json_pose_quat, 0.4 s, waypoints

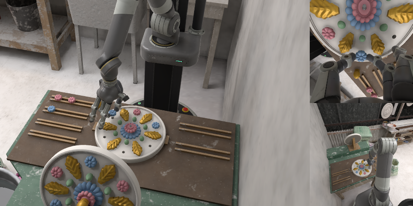R 463 -174 847, 0 1 -100, 84 -54 0, 29, tips 0 -28 175, 30 94 177, 0 24 178, -30 94 177. Camera 1484 138 1959, -70 -8 -70, -16 99 4
{"arm": {"position": [0.463, -0.174, 0.847], "rotation": [0.002, -0.878, -0.479, -0.002], "gripper": 0.029, "thumb": [0.000, -0.028, 0.175], "index": [0.030, 0.094, 0.177], "middle": [0.000, 0.024, 0.178], "ring": [-0.030, 0.094, 0.177]}}

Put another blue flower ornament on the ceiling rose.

{"arm": {"position": [0.463, -0.175, 0.835], "gripper": 0.014, "thumb": [0.000, -0.020, 0.173], "middle": [0.000, 0.013, 0.175]}}
